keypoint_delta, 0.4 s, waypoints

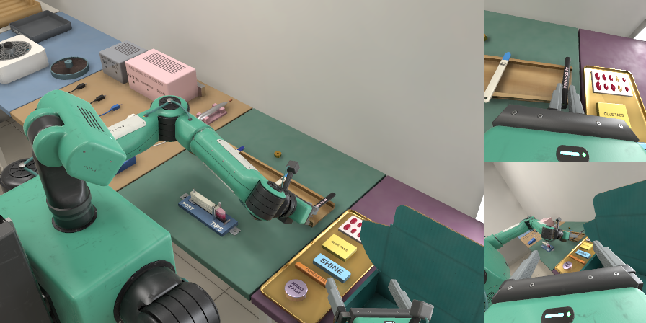R 191 789 610, -15 14 98, 97 22 12, 110. L 147 983 1012, 57 63 52, 68 -1 -73, 13. Base. Camera 1030, -2 63 78, 100 3 0

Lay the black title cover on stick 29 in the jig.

R499499500501501501501501501 L440461545526498427554498433 B500500500
